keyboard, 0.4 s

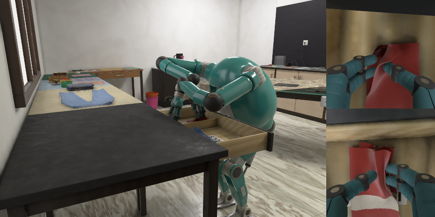R 216 409 1471, 16 98 8, 41 1 -91, 12, tips 0 -14 143, 12 15 145, -12 14 145. L 40 412 1382, -31 94 -15, -42 1 91, 9, tips 0 13 144, 12 -14 145, -12 -13 145. Base. Camera 1188, -1 24 97, 100 2 0

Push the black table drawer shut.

R> d9 r4 s21 z18 thumb 0 -1 0 index 0 1 0 middle 0 2 0 L> d9 r5 s21 z21 thumb 0 1 0 index 0 -1 0 middle 0 -1 0
